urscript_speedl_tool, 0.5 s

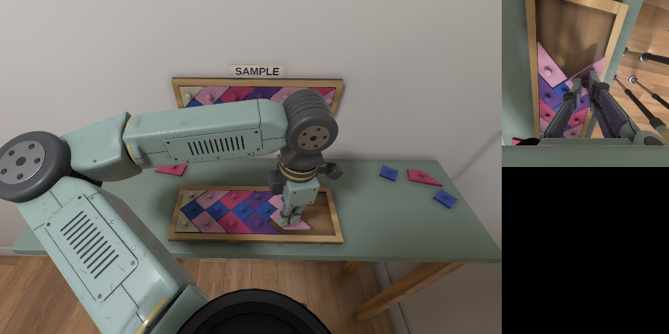R 80 450 274, 0 100 0, 18 0 -98, 10. Base. Camera 511, 0 74 67, 100 0 0

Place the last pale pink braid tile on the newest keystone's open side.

speedl(in_tool([-0.006, 0.001, 0.045, 0.00, 0.00, 0.02]), a=5)
rq_move(255)
set_base([0.000, 0.000, 0.000])
